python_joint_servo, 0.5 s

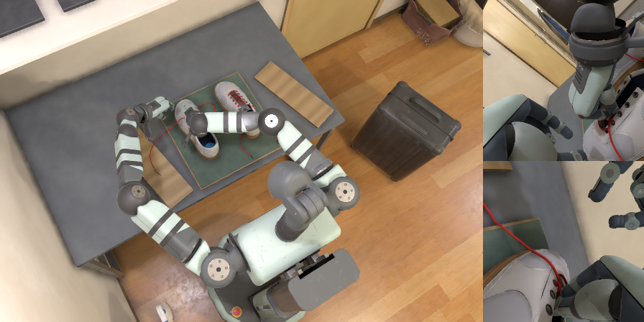R joints 101 -8 71 61 72 24 -36, 613 5 845, 9 -33 -94, 99 15 4, 0, tips 12 37 105, 14 44 106, 5 37 58, -8 34 52. L joints 107 26 54 60 7 -48 -85, 639 88 918, 6 -29 -95, -29 91 -30, 9, tips 13 -24 104, 13 -55 105, 6 -37 62, -8 -34 55. Torso joints 639. Base. Camera -30 280 2260, 27 -23 -94, -51 -86 6
right.servo_j([1.767, -0.133, 1.232, 1.068, 1.261, 0.417, -0.626])
right.gripper.move(0.000)
right.move_thumb(0.012, 0.037, 0.105)
right.move_index(0.014, 0.044, 0.106)
right.move_middle(0.005, 0.037, 0.058)
right.move_ring(-0.008, 0.034, 0.052)
left.servo_j([1.863, 0.459, 0.939, 1.048, 0.116, -0.830, -1.489])
left.gripper.move(0.009)
left.move_thumb(0.013, -0.024, 0.104)
left.move_index(0.013, -0.055, 0.105)
left.move_middle(0.006, -0.037, 0.062)
left.move_ring(-0.008, -0.034, 0.055)
torso.move(0.639)
base.move(0.000, 0.000, 0.000)

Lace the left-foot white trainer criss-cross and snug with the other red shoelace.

right.servo_j([1.754, 0.208, 1.340, 1.389, 0.970, 0.371, -0.650])
right.move_thumb(0.013, 0.045, 0.103)
right.move_index(0.015, 0.038, 0.104)
right.move_ring(-0.008, 0.035, 0.051)
left.move_index(0.013, -0.054, 0.105)
left.move_middle(0.006, -0.037, 0.063)
left.move_ring(-0.008, -0.034, 0.056)
